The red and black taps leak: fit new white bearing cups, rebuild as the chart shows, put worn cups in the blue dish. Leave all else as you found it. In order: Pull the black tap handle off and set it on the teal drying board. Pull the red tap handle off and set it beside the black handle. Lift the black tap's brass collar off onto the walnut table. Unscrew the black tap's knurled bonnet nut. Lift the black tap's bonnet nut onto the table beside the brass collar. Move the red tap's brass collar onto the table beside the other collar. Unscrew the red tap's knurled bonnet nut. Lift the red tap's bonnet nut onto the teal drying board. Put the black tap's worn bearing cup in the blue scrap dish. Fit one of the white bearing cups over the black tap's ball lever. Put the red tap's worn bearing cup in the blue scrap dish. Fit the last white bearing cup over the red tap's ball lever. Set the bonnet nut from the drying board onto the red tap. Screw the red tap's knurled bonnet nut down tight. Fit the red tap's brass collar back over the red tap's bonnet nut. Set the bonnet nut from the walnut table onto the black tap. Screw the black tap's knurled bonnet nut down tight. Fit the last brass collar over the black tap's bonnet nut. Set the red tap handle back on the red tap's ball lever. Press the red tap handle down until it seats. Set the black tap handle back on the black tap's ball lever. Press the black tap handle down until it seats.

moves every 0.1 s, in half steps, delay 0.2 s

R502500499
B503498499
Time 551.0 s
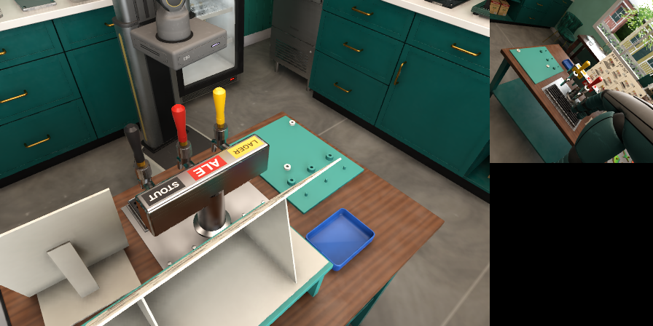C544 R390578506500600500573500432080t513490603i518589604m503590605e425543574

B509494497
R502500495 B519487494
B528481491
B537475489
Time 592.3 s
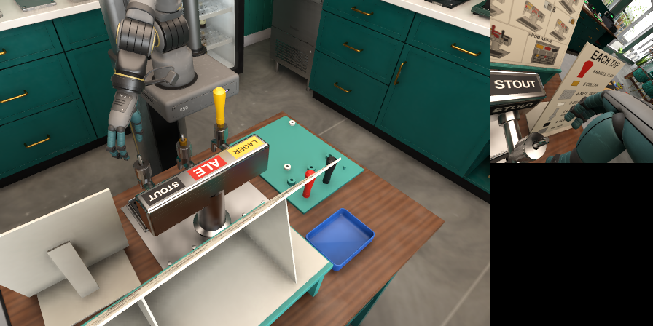C544 R443621384500600500464499407047t512509605i520569606m505569605e454545481

R500568500
R498552501
R500532500
hold
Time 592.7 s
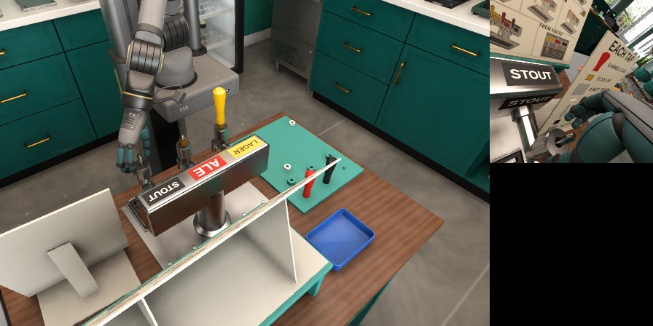C544 R444632383500600500464500407047t512509605i520569606m505569605e457547477

hold
hold
hold
R498500501t500501500i500497500m501497500
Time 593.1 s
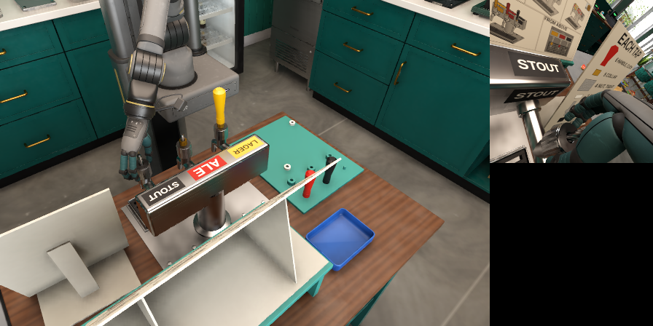C544 R444635383500600500464499407047t512509605i520569606m505569605e457548476

R496500502t500504500i500495500m501495500
hold
Ri500495500m500495500
Rt500505500i500494500m500495500
Ri500494500m500495500
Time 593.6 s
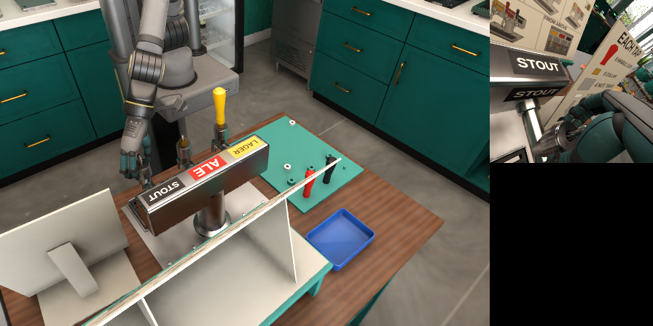C544 R444635384500600499464499407039t512513605i520564606m506564605e457548476

Rt500505500i500494500m500495500
Rt500500499i500494499m500495500
Ri500498499m500495500
Rt501510498i499495499m500497499
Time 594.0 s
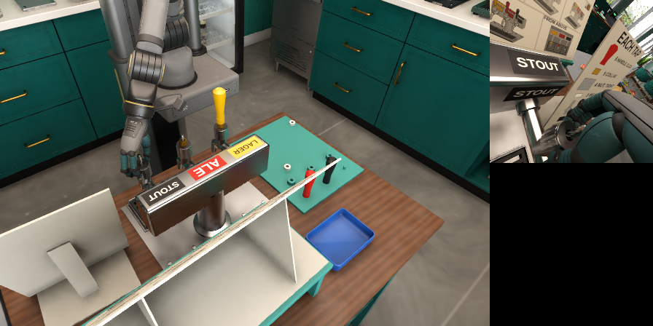C544 R443635384500600499464499407031t512513605i520558605m506557606e457548476

Rt502526493i498489497m499492496
R502500499502498499500t504538486i498482494m499486493
R502500499502492499500t505540483i497480493m499483492
R502500499502482499500t505539484
R504500498500464500500i497480493
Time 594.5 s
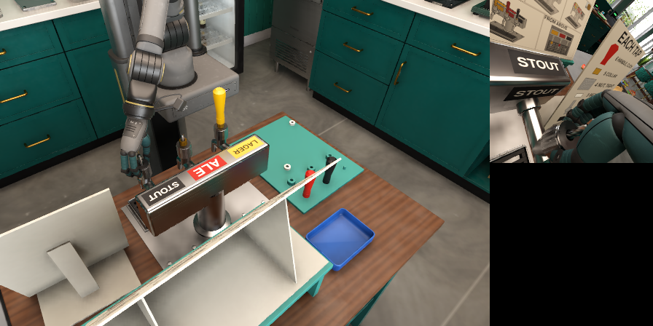C544 R444635384500600500466500406027t512517604i520558605m506557605e457548476

R504500498500446500500
R504500498500432500500
R504500498500426500500
R506500500500422500500
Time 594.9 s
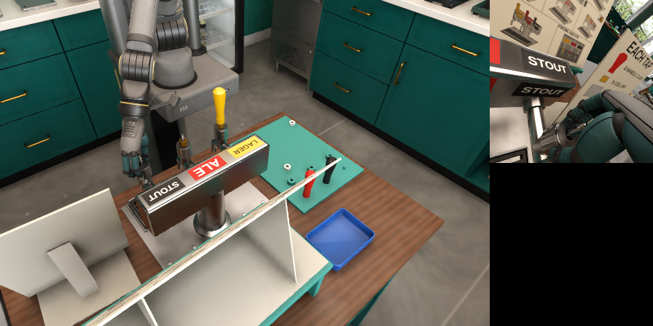C544 R443636384500600501487501401027t516518604i520558605m505556604e449547476

R506498500498424501500
R506498500497444499500t498537484i498478492
R506498500499466498500
hold
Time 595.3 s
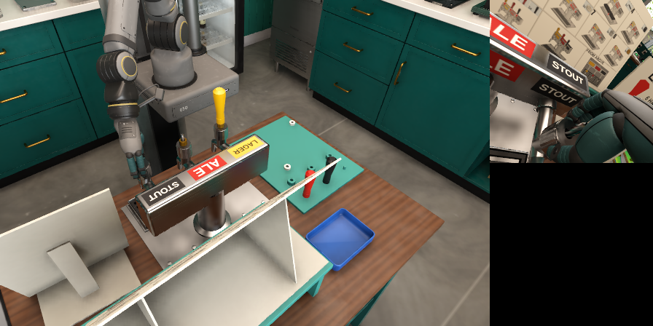C544 R443635384499600500526500403027t516518604i520558606m505556605e439547475

hold
hold
hold
R503500501500454500500t506534486i495482494m499484493
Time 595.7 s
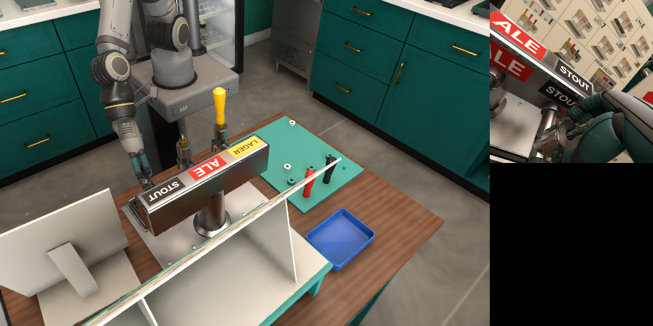C544 R444635384500600500532500405026t509518604i523557605m506557605e437548474

R503500501500410500500t506530490i495485495m499487495
R503498501500372500500t506526492i496486496m499488496
R503498501499358498500t506523493i498487496m499489496
R503498501499352498500t505522494i499488497
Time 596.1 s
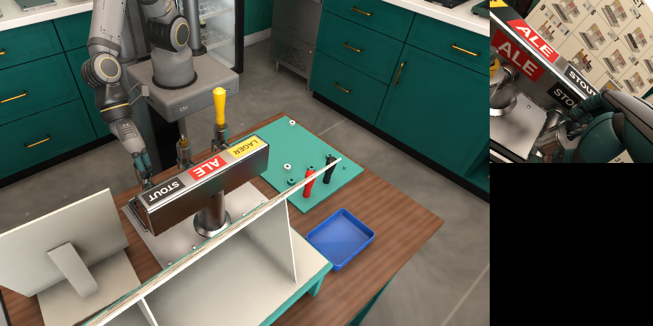C544 R444635384499600501563501423027t510518604i520558605m506558605e431551470

R501500502499350498500t505521495m499491497
R499500503499350498500t504521495i498489497m499492497
R500500504500358500500t503520495
R497500503502398499500i498490497m500493497
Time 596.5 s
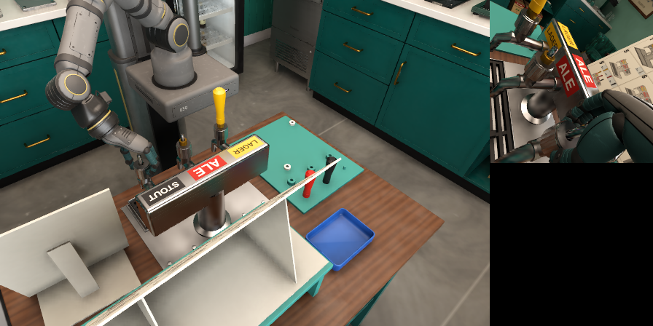C544 R445635384500600499600500493028t512516605i521558606m505557605e423564457

R497500503503442501500t502519495
hold
R499500503t502518496
hold
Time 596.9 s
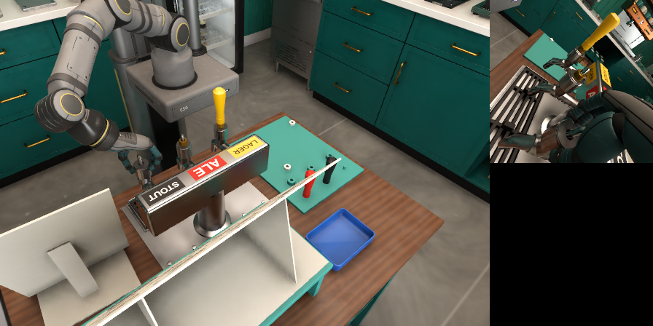C544 R444635384500600500593500537028t512517604i520559606m505558605e424574448

Rt502517496m500493498
R500498500500500500500
hold
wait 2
R500500500500500500500
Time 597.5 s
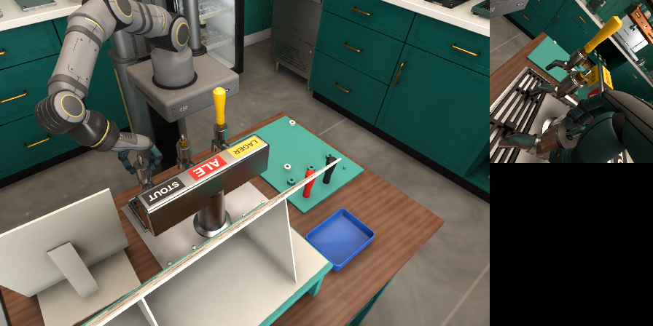C544 R445635384501600500592499538028t513517604i520558605m505558605e424574448

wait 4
R499500503500504500500t500508499i499495499m500497499
R499500503501512502500t500499500i500501500m500501500
R499500503501528502500
R498500501499548503500t501499500i500502500m500502500
R500500500500580511500t501498500i500502500m500502500
R504500498500608522500t501497500i500503500m500503500
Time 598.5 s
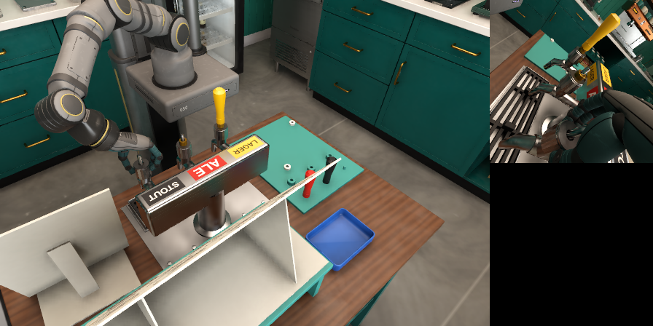C544 R444635384500600500595500530032t512515605i520560606m505559605e424571450

R503500497503628529500t500494500i500508500m500508500
R503500497508636531500t500496500i500507500
R500500496512640530500i500505500
R500500494517642526500m500502500
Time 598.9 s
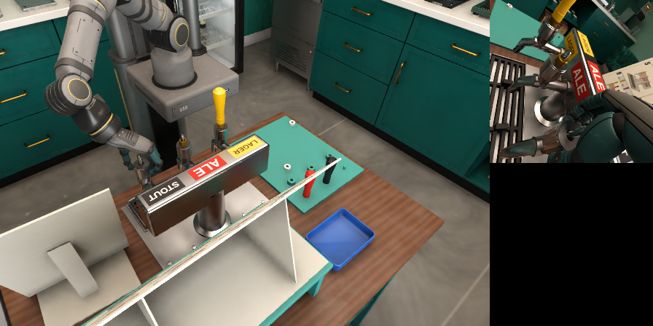C544 R444636384487599506593514466043t512511605i520567606m505566605e428558460

R499498492516642519500
R497498493513642512500
R495498493509642507500
R494498496505642502500
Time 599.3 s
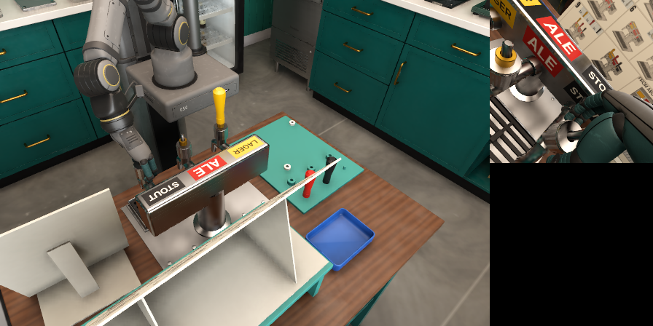C544 R444636384486596525549528418046t512510605i520568606m505568605e439553465

R495498498501642502500
R494498500500642500500
R494498502499642503500
R494498502499644503500
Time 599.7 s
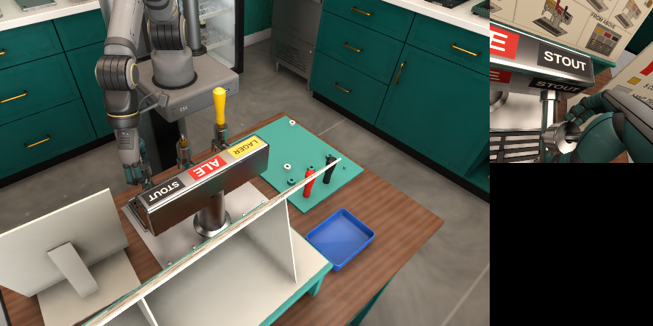C544 R444636384508595531478532408046t512510605i520568606m505568605e448552466

R494500502499644503500
R495500504499644503500
R498500505501642502500
R499498507501642502500
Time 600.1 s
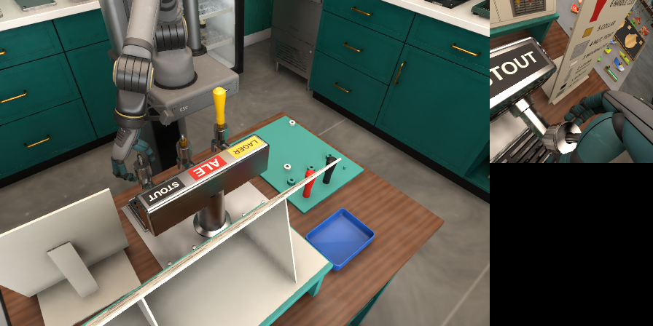C544 R444636384527595517419532450046t512510605i520568606m505568605e456554464

R500500506501642502500
R503500507501642502500
R505500507501642502500e509540459
R505500507500636500500
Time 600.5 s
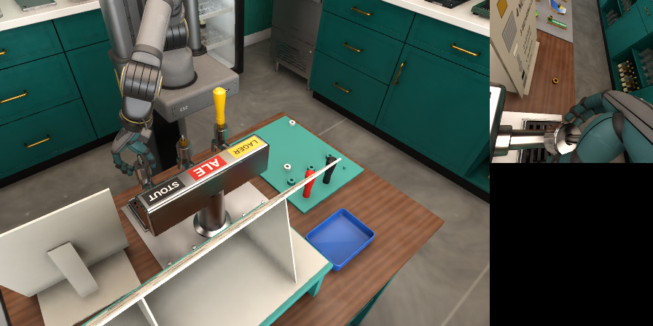C544 R443636384531595493407531521046t512510605i520568606m505568605e461560458

R503500503500600500500
R501500502
hold
hold
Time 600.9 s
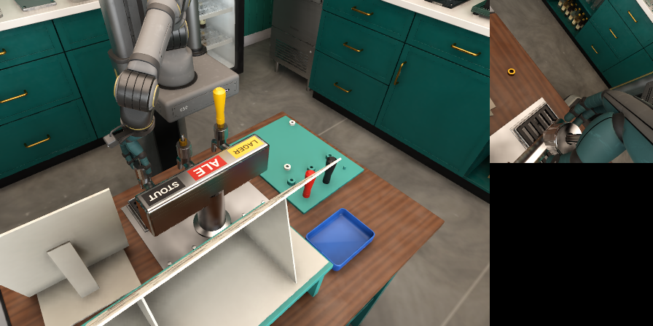C544 R444636384519595475443531576046t512510605i520568606m505568605e461564453

hold
hold
Rt500503500i500497500m500497500
R500498500500496500500t500505500i500495500m500495500
R500498500500492500500t500505500m500495500
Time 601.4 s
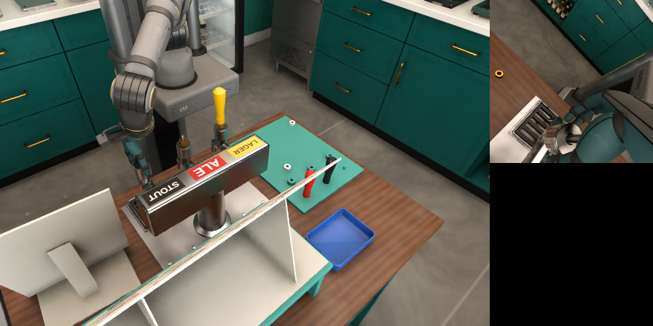C544 R444636384518595475445531578043t512511605i520567606m505567605e461564453

R500498500500488500500t500505500i500494500m500495500
R499500498500474500500t500504500i500494500m500495500
R497500499500452500500t500499500i500494500m500495500
R497500497500418500500t500501500i500498500m500499500
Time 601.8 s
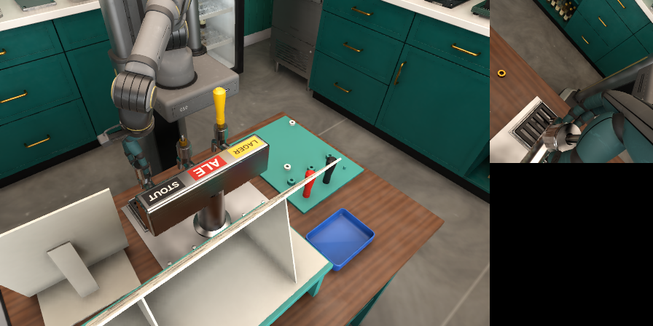C544 R444636384520595476438531572034t513515605i520561606m505562606e461564454

R498500494500388500500t500507499i500497499m500498499
R499500492501366502500t500515497i499495498m500496498
R499498492501356502500t500518496i499492498m500493498
R499498492501354502500
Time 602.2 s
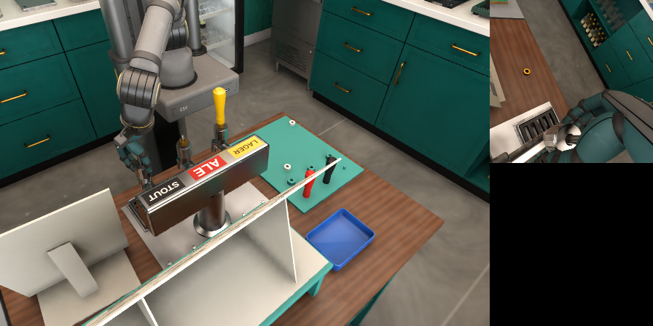C544 R444636384530595492408531526032t513516604i520560605m505561605e460560458

R500498494500352500500t500517496i499491498m500492498
R501498493500352500500
R502498495500352500500
R505498496500352500500
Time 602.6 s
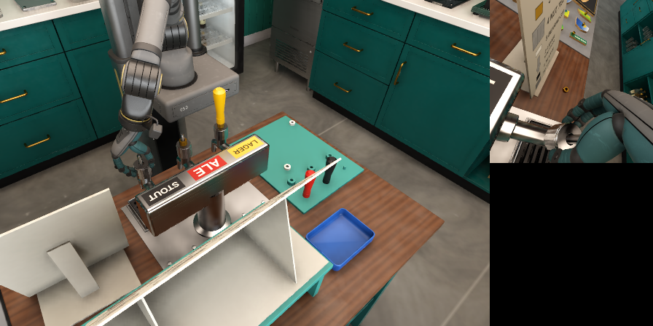C544 R444636384528595514414531460031t514516604i520560605m505561605e456554463

R505498496499352498500
R506498498499352498500
R504498500499352498500
R504498500499352498500
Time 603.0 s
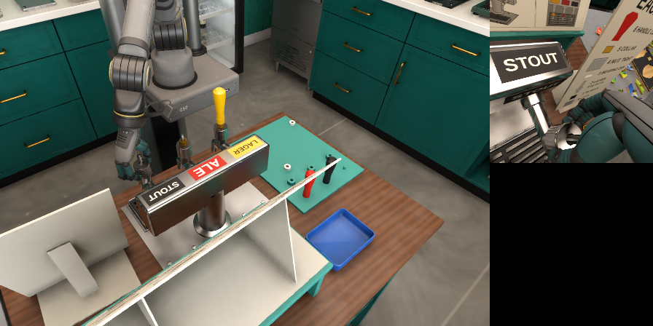C544 R444636384509595530469531410031t514517604i520560605m505561605e449552466

R505498502499352498500
R503498503499352498500
R503498503501350497500
R502498504501350497500t498516496
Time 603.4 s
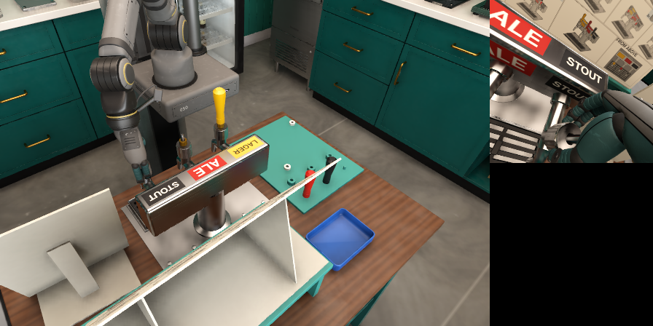C544 R445635384482595525552531420031t514517604i520560605m505561605e440553464

R502498506502350499500
R500498506502352499500
R500498504502352499500
R498498505502352499500
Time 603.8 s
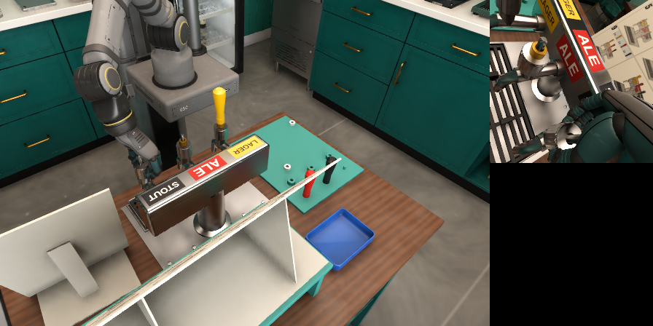C544 R445635384469595504594531483031t513517604i520560605m505561605e434558459

R496498506502352499500
R495498504502352499500
R495498504503358501500
R496498502503396501500
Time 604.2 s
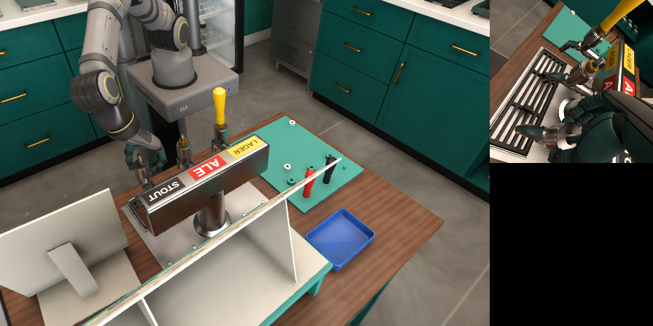C544 R444635385474595483582531548031t513517604i520560605m505561605e432564452

R498498501501440502500
hold
hold
hold
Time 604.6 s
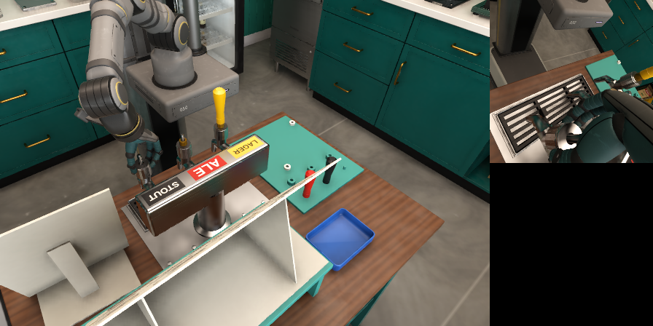C544 R444635385484595474552531580031t513517604i520560605m505561605e433567450

R502498499500500500500
hold
Rt499512498i499493499m500493498
R502498499500504500500t500504500i500498500m500498500
R501500497500510500500t500499500i500501500m500501500
R501500497500526500500t500499500i500501500m500502500e491500504
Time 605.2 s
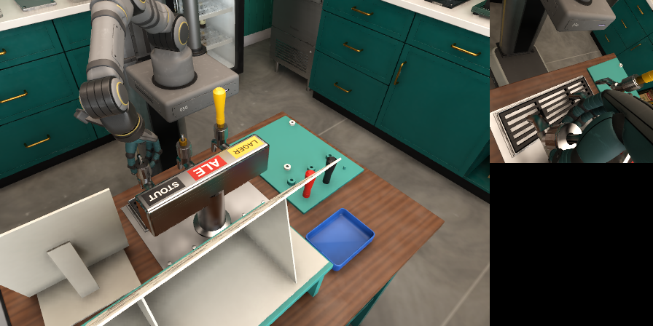C544 R444635385484595474552530580032t513516604i520560605m505561605e433567450

R503500497498548501500t500498500i500502500m500502500
R503500497498582501500t500498500i500502500m500502500
R504498494501612502500t500495500i500506500m500505500
R504500494500634500500t500496500i499507500
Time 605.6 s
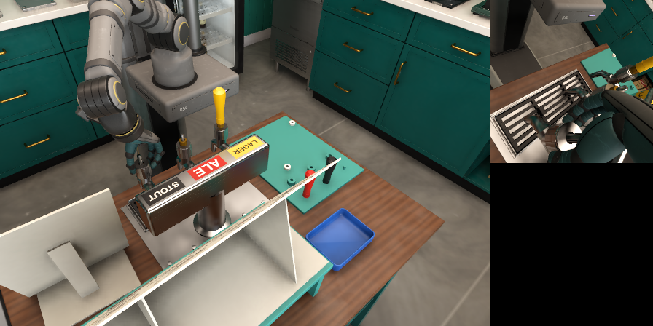C544 R444635384478595478568531566036t513514605i521563606m505564606e432566451

R503498492500644500500i499505500
R501500493499648498500i500502500
R500498494499648498500i500499500
R497498493499648498500
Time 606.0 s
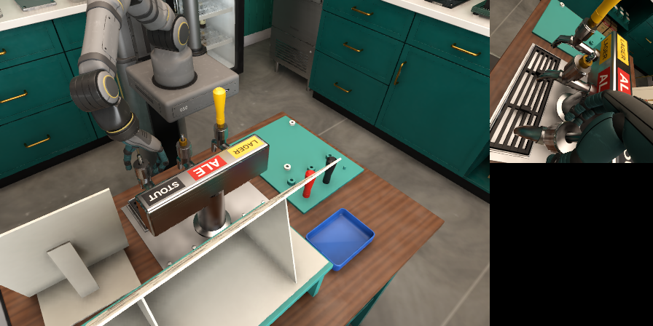C544 R444635384469595502595531492045t513511605i520569606m506568606e432561456

R495498493499648498500
R495498493499650498500
R493500494499650498500
R494498496500650500500
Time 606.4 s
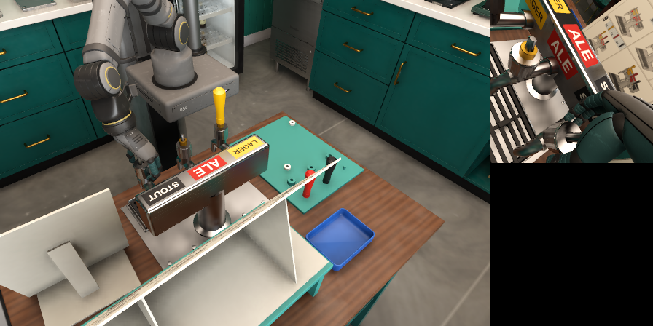C544 R444635384480595524560531426045t513510605i520568606m506568606e437555462

R495498498498648501500
R495498498498648501500
R494498500498648501500
R494498500498650501500
